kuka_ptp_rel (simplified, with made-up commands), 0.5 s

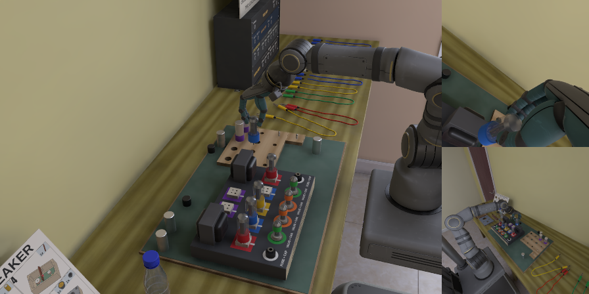R joints -103 31 -108 105 26 49 6, 478 78 222, 0 0 -100, 97 -25 0, 21, tips 13 22 105, 18 55 106, 4 54 106. Torso joints 460. Base. Camera 194 988 781, 32 -77 -55, -94 -35 -5

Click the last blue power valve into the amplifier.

PTP_REL {A1 0.26, A2 16.16, A3 0.76, A4 -1.81, A5 1.69, A6 12.10, A7 23.93}
GRIP(5.8)
